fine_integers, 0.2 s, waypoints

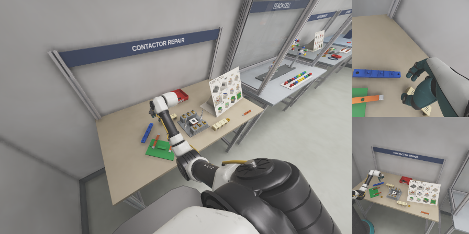R 577 -215 154, 2 2 -100, 97 26 2, 37, tips 15 21 124, 23 73 125, 6 73 125, -10 40 66, -21 39 59. Base. Head -32 46. Camera 61 -46 709, 59 -36 -72, -52 -85 0
57653,-21495,15449,19107,24928,468,3729,1513,2073,12407,2338,7288,12507,598,7316,12477,-960,4021,6577,-2093,3928,5940,0,0,0,-5498,8007

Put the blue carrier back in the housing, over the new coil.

58652,-18963,15481,16882,26539,352,3729,1525,2044,12410,2337,7245,12477,596,7295,12447,-970,4076,6592,-2133,3923,5883,8,14,-5,-5493,8007
